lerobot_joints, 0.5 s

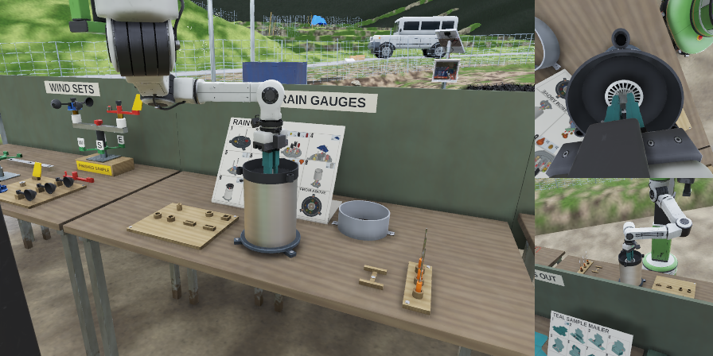R joints -41 74 97 112 -72 -90 43, 694 -118 224, 0 0 -100, -90 43 0, 13. Torso joints 541. Base. Camera -240 -479 548, 88 35 -33, 37 -93 0
{"j1.pos": -41.1, "j2.pos": 73.5, "j3.pos": 97.1, "j4.pos": 112.3, "j5.pos": -72.3, "j6.pos": -89.8, "j7.pos": 43.4, "grip.pos": 14, "t1.pos": 541.0, "forward.pos": 0.0, "left.pos": 0.0, "turn_left.pos": 0.0}

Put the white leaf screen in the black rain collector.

{"j1.pos": -41.3, "j2.pos": 72.7, "j3.pos": 98.1, "j4.pos": 111.9, "j5.pos": -71.2, "j6.pos": -89.2, "j7.pos": 43.7, "grip.pos": 10, "t1.pos": 541.0, "forward.pos": 0.1, "left.pos": 0.3, "turn_left.pos": 0.0}
